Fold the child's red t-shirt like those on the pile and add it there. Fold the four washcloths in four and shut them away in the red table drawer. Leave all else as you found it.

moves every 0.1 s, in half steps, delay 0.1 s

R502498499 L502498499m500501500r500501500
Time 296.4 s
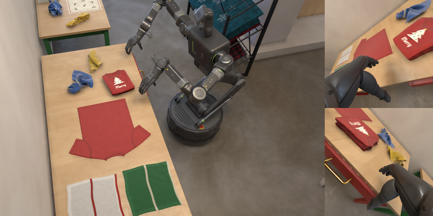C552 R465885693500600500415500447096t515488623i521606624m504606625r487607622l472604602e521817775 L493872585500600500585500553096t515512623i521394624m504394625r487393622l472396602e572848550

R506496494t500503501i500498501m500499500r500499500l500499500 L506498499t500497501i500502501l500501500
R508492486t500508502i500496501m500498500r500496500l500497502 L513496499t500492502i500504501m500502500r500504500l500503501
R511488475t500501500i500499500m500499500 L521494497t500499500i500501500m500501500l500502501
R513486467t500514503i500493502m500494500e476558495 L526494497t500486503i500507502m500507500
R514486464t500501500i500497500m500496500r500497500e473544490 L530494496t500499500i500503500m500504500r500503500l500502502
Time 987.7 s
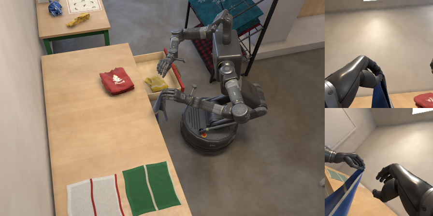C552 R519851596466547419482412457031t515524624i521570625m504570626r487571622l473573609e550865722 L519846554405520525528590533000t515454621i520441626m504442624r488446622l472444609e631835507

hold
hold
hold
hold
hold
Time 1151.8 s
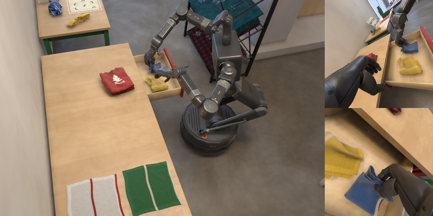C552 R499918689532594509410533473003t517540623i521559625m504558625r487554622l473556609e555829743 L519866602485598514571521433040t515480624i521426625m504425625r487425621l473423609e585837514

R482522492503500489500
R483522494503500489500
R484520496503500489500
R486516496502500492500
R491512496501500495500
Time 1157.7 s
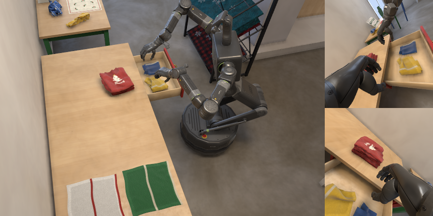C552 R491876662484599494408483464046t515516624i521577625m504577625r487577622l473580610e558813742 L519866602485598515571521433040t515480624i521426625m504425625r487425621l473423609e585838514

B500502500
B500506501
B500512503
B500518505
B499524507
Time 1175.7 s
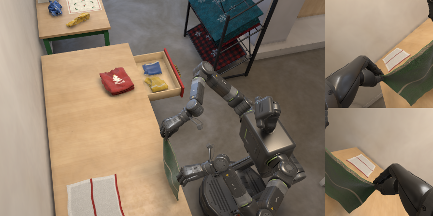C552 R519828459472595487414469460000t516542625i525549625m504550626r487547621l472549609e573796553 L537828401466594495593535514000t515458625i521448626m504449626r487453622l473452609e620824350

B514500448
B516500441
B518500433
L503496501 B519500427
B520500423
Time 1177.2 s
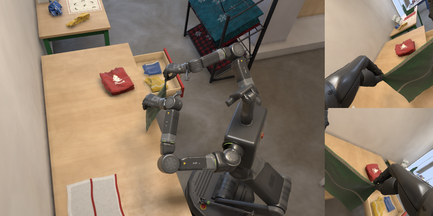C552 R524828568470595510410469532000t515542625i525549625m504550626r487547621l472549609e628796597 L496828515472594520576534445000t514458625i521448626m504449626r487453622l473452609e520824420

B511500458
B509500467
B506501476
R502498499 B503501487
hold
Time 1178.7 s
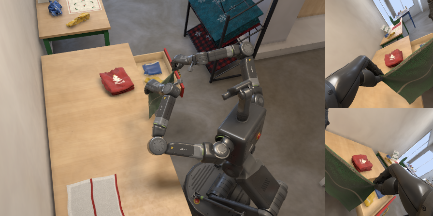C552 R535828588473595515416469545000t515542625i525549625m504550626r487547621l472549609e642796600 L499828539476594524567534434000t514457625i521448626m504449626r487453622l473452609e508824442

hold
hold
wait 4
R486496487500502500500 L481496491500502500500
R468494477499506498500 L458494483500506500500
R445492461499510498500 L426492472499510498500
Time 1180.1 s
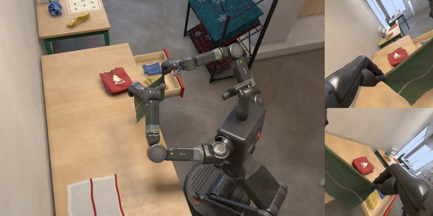C552 R515826574477596517423472557000t515542625i525549625m504550626r487547621l472549609e618790586 L472827530480595525558532425000t514457624i521448626m504449626r487453622l473452609e508828433

R447494450496514498500e429496437 L426492472499514498500
R453494451496516498500e435498436 L431494473499512498500
R458494453499516498500 L437494475498512501500
R464494454499516498500 L443492478498514501500
R470496453499514498500 L450494478498514501500
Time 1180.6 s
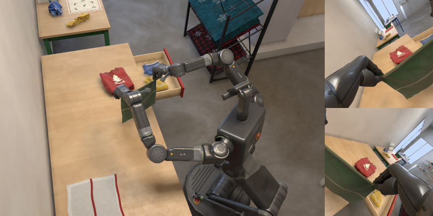C552 R504826563481597517429475566000t515542624i525549625m504550626r487547621l472549609e605789574 L456826524484595526551531419000t514457624i521449626m504449626r487453622l473452609e508828433

R476496454497514499500 L457496481497514499500
R481498456497514499500e456522452 L462496483497514499500
R485498458497516499500e455530455 L469496486497514499500
R491498461498516497500e458532455 L477496488498514501500
R498496462498514497500e463526457 L484496488498512501500
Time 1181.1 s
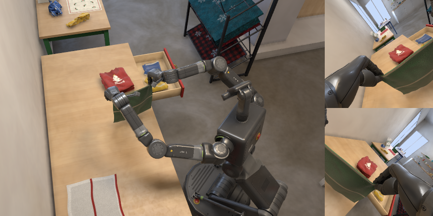C552 R497825551486598517439478576000t515542624i525549625m504550626r487547621l472549609e591794559 L445826520488596526540528413000t514457624i521449626m504449626r487453622l473452609e508825440

R506496462499512498500e471524466 L491496489497512499500
R511500463497510499500 L499498491497510499500
R515504466496508498500 L510504485496506498500
R518512464495504496500 L515512475495502499500
R521520460495500496500 L522520462495500499500
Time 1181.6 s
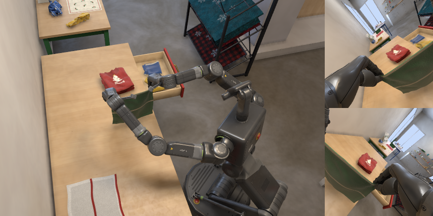C552 R499826543489598516444481581000t515542624i525549625m504550626r487547621l472549609e588797553 L445826516491597525534526410000t514457624i521449626m504449626r487453622l473452609e509823442

R523524461495500496500 L526524457495500499500
R524526463494500497500 L528526453494500497500
R524526463494500497500 L528524456494500497500
R524528463494500497500e496504493 L526526457494500497500e504514451
R523528461495500496500e497498488 L523526461492500498500
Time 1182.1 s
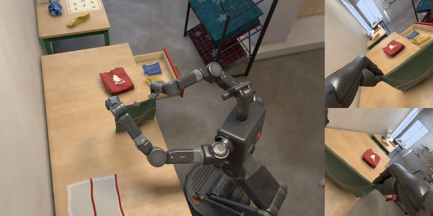C552 R504833533492599511444486581000t515542624i525549625m504550626r487547621l472549609e587798553 L450833506493598520535521409000t514457624i521449626m504449626r487453622l473452609e508829430

R523528461495500496500e497498488 L522528462492500498500
R523528461494500494500 L523528464492500498500
R523532464493500495500 L522532462493500495500
R522532462494500497500 L523530464493502495500
R523532464494500497500 L522530462492502498500
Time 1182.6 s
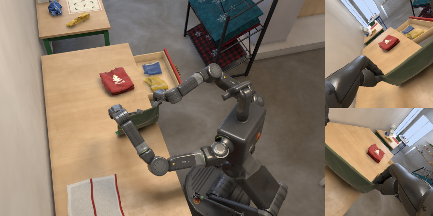C552 R509841522496600506443492582000t515542624i525549625m504550626r487547621l472549609e586799551 L455842495496599513535513407000t514457624i521449626m504449626r487453622l473452609e511833417

R522532462495500496500 L523530464492500498500
R521532465495500496500 L522532462494500497500
R523532464495500496500 L521532465494500497500
R521532465495500496500 L521532465
R521534465496500498500 L522532466495500499500
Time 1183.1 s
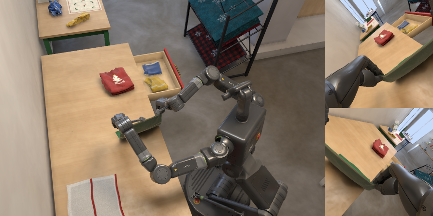C552 R514849513499600502443497582000t515542624i525549625m504550626r487547621l472549609e584802550 L460849486497600507535508407000t514457624i521449626m504449626r487453622l473452609e514836409

R521534465495500499500e491510484 L521532465
R521534465495500499500e493512488 L521534465495500499500
R520534467495500496500 L521534465495500499500
R520538467495500496500 L519536466494500497500
R520536467495500496500 L519534468
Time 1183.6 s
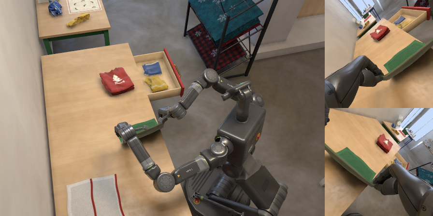C552 R518859504502600498443502582000t515542624i525549625m504550626r487547621l472549609e581807547 L465859477499600503535503407000t514457624i521449626m504449626r487453622l473452609e519840398

R520534467496500498500 L519534468496500498500
R517528474496500498500 L518528471496500498500
R512522481e490524492 L514520480
R508512490 L508510490497500499500e509494488
Le504494495
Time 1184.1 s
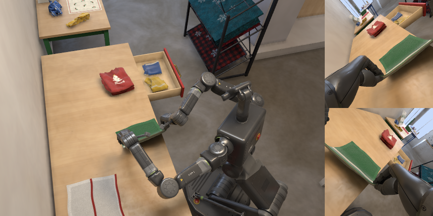C552 R522866498503600496443505582000t515542624i525549625m504550626r487547621l472549609e579811545 L468866471501600500536500407000t514457624i521448626m504449626r487453622l473452609e523840392

hold
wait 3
R503496501
hold
L504496502
hold
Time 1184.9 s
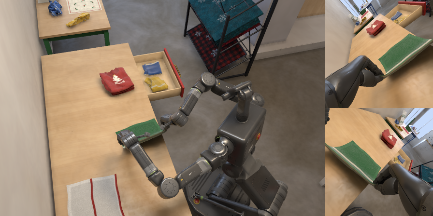C552 R522866498503600496443505582000t515542624i525549625m504550626r487547621l472549609e579811545 L468866471501600500536500407000t514457624i521448626m504449626r487453622l473452609e523839392

hold
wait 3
R501500509497500499500 L500498507498500501500
R496504516 L495502515497500499500
R490508527495502496500 L490506527495500499500
R487510533494502497500 L487510533492500498500
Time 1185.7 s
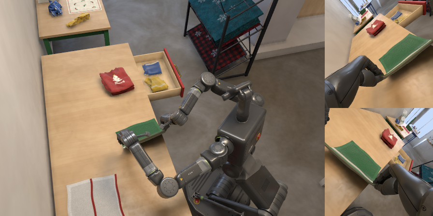C552 R521867500504600495443507582000t515542624i525549625m504550626r487547621l472549609e579812547 L467867473501600499536499407000t514457624i521448626m504449626r487453622l473452609e521840395

R486512536493502495500 L484512537491500496500
R486514536493502495500 L484514537491500496500
R487516533493502495500 L486514536491500496500
R487514533494502497500 L487514533490500499500
R487514533494500497500 L488514535490500499500
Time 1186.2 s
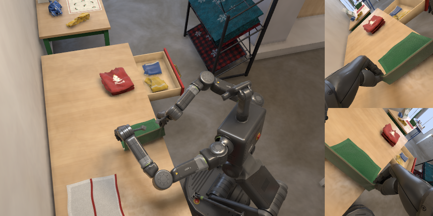C552 R517871508508599488445514583000t515542624i525549625m504550626r487547621l472549609e580816553 L463871481504600491535490407000t514457624i521448626m504449626r487453622l473452609e515841407

R486516536493502495500 L485516534492500498500
R487518533493502495500 L487516533492500498500
R487518533493502495500 L487518533492500498500
R489518532494500497500 L487518533492500498500
R489518532494500497500 L487518533492500498500
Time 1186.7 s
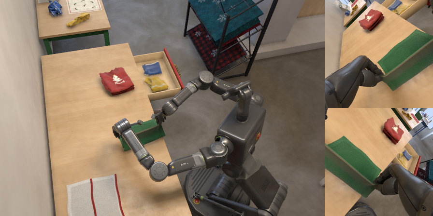C552 R513875516512598482447522582000t515542624i525549625m504550626r487547621l472549609e580821558 L459875489507599484535483408000t514457624i521448626m504449626r487453622l473452609e511842418

R488520530494502497500 L489518532492500498500
R488520530495502496500 L488518530493500500500
R488522530496500498500 L488520530495500499500
R489522529495500499500 L488522530495500499500
R489522529495500499500 L489522529495498499500
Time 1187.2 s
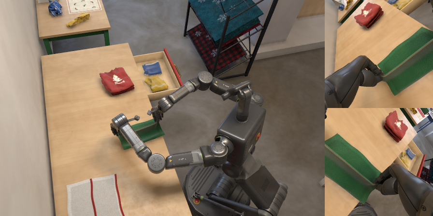C552 R510880522515596478448527581000t515542624i525549625m504550626r487547621l472549609e580824560 L456880496509597479535477409000t514457624i521448626m504449626r487453622l473452609e509843428

R489524529494502497500e499532505 L489522529495498499500
R489524529495502496500e497536502 L489522529495500499500
R489526529495502496500 L488526528495500499500
R488526528496500498500 L488526528493500500500
R490526527495500499500 L488526528493498500500
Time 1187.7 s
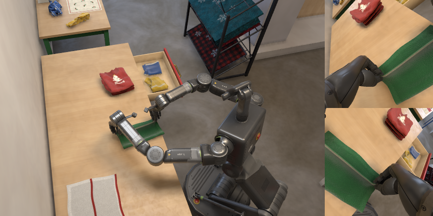C552 R506887529517595473450532580000t515542624i525549625m504550626r487547621l472549609e580831562 L452887503511596474535472411000t514457624i521448626m504449626r487453622l473452609e508844439

R490526527494500497500 L491526528495500499500
R492528526 L492526526495500499500
R493522520496500498500 L492522521495500499500
R497516515497502499500 L495516515
R498508508 L500508507
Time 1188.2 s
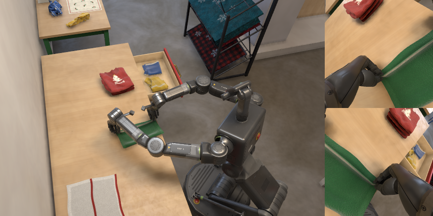C552 R503894536520593469451537579000t515542624i525549625m504550626r487547621l472549609e580837562 L449894509513594469535466412000t514457624i521448626m504448626r487453622l473452609e509844455

hold
R503498501500500500500 L503496501
hold
hold
hold
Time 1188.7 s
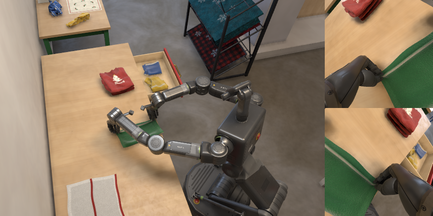C552 R503895536520593468451537579000t515542624i525549625m504550626r487547621l472549609e580837562 L448895510513594469535466412000t514457624i521448626m504448626r487453622l473452609e509844456

hold
hold
L506496499
hold
L506498499
hold
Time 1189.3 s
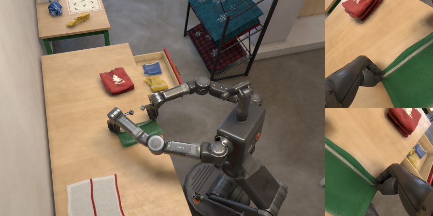C552 R503895536520593468451537579000t515542624i525549625m504550626r487547621l472549609e580837562 L449895510513594469535466412000t514457624i521448626m504448626r487453622l473452609e509844455

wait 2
R501496502t502520492i495489496m500494497r500501500l500501500 L503496501t504480492i499513495m500507497r500499500l499499500
R500496504t501512496i496494498m500497498r500503500l500503500 L502496503t503489496i499508497m500504498r500497500l499497500
R500494504t500498499i497505500m500506499r500508500l499508500 L501494506t501503500i499496500m500495499r500493499l499488501
R501494506t501499500i499502500m501503500r500505500l499505500 L501492506t501502500i499498500m501499499r500495500l499495500
R501492506t501493500i499511501m501508500r500508501l500506500 L500492504t501508500i499494499m501494499r500491500l500494500
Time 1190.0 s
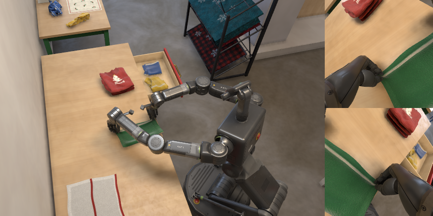C552 R502895537520593468451537579000t512540624i522550626m504554625r487553621l472555609e580837562 L448895511513594469535466412000t514459624i521445626m504445626r487448621l471443610e510844457

R501492506t503498500i499508500m501503500r500502501l501502500 L500492504t501505500i500498498m500498499r500497501l501499499
R500492507t503493500i498512497m500507500r500507500l500507500 L501492506t501509500i500493498m500493500r500493500l500494500
R500492507t501498500i499503499m500501500r500502500l500503500 L501490506t500503500i500497500m500498500r500497500l501496500
R500492507t500494500i500505500m499506500r500507500l500507500 L503490505t500506500i500493501m500493500r500492500l500492500
R500490504i501502501m500503500 L501490506t500503500i500497501m500497500r500495500l501495500
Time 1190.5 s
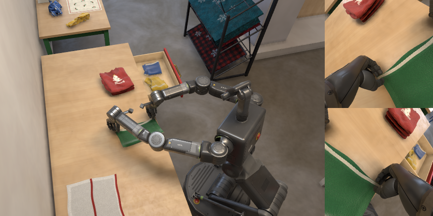C552 R502893539520593468451537579012t516534624i520561625m504560625r487560622l472561609e580836562 L447893512513594469535466412013t515467624i521439625m504440625r487440621l472438609e510842460

R500490507t499491500i501507500m500509500r500509500l500509500 L501490506t500508500i500492500m500492500r500491500l500491500
R500488507t500498500i500501500m500502500r500502500l500503500 L501488506t500502500i500498500m500498500r500498500l500498500
R500486507t500494500i500506500m500506500r500506500l500506500 L503486505t500506500i500494500m500494500r500494500l500494500
R502482503t500498500i500502500m500502500r500502500l500502500 L503482505t500502500i500498500m500498500r500498500l500498500
R503474498506498503500t500493500i500507500m500507500r500507500l500507500 L504472500504496502500t500507500i500494500m500493500r500493500l500493500
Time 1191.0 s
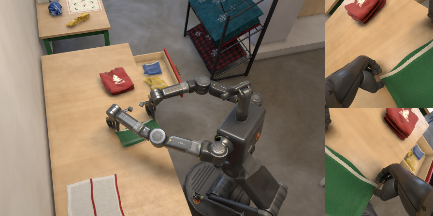C552 R501891540520593468451537579027t515526624i521568625m504568625r487568622l473570609e580835562 L447891514513594469535466412028t515474624i521432625m504432625r487431621l472429609e511840465

R506462494512496509500t500498500i500502500m500502500r500502500l500502500 L506462494510494506500t500502500i500498500m500498500r500498500l500498500
R508448490518496511500t500495500i500505500m500505500r500505500l500505500e505462504 L507448489516492507500t500505500i500496500m500496500r500496500l500496500e482498425
R510438489518496511500t500498500i500502500m500502500r500502500l500502500 L509440488517494506500t500502500
R508438490518496511500t500496500i500503500m500503500r500503500l500503500 L510436489516494507500t500503500i500497500m500497500r500497500l500497500
R509444495516496512500 L511440491516492507500
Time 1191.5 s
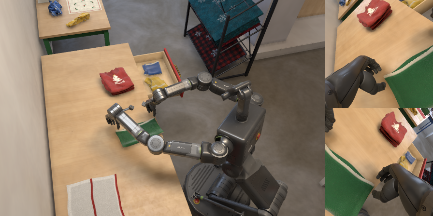C552 R502880539514597480447525581037t515521624i521573625m504573625r487573622l473575609e581828563 L447881513510597479540477411037t515479624i521427625m504427625r487426622l472425609e508839452

R509450499514488513500 L511446491515488510500
R509456504512480512500 L515450489515484510500
R513460511510476513500 L522454487515482510500
R517462518509476511500 L530454487515480510500
R522462526509476511500e531478545 L537456488516480512500
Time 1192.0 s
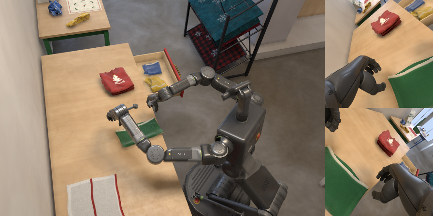C552 R504869541504600493433509574040t515519624i521574625m504574625r487575622l473576609e586820570 L451868510502600494553493416039t515480624i521426625m504426625r487425622l472423609e508839434

R525464532509474511500e534476547 L544458488514482513500
R529468538510474513500 L552462486516482512500
R531470545510474513500 L556462486515482510500e513494439
R534474550511476510500 L561462485515480510500
R536474553511476510500 L564464486513480511500
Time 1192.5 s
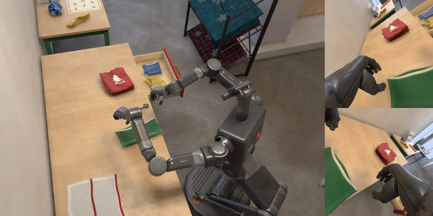C552 R510861551495600501418495558040t515519624i521574625m504574625r487575622l473576609e597816583 L462858507492600506566510426039t515480624i521426625m504426625r487425622l472423609e511838417

R539478558509476511500 L568468486515482510500
R536482558509476511500 L565470485515482510500
R526488540507484508500 L547480489
hold
L504498500500500500500
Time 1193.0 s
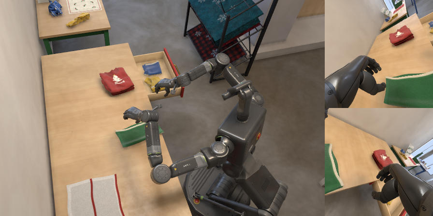C552 R516858561487599506411486544040t515519624i521574625m504574625r487575622l473576609e609816594 L475853505484598514573521435039t515480624i521426625m504426625r487425622l472423609e514838409

hold
hold
B500499503
B500495510
R503498501 B501489521
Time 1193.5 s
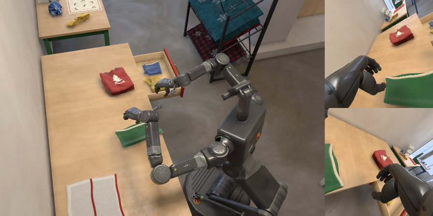C552 R515858561488599506411486543040t515519624i521574625m504574625r487575622l473576609e608816594 L474853504484598514574521436039t515480624i521426625m504426625r487425622l472423609e514838409

B502483533
B502478544
B503474553
B503470561
B504466569
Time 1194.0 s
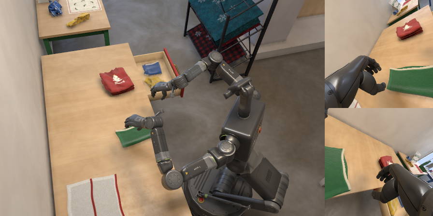C552 R509858552487599504406486530040t515519624i521574625m504574625r487575622l473576609e598816598 L477853489482598511582521447039t515480624i521426625m504426625r487425622l472423609e528838402

B505463575
B505462578
B505461580
B505461580
B505461579
